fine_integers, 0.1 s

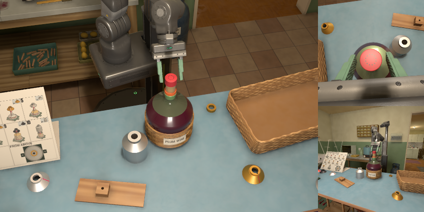R 0 487 317, 13 55 -82, 97 -23 0, 59. Base. Camera 375 1258 1230, -25 -57 -78, -92 39 1
-34,48731,31746,-21066,-16718,-6612,5904,0,0,0

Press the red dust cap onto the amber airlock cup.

-267,47740,33466,-21017,-16694,-6711,7004,2,1,0
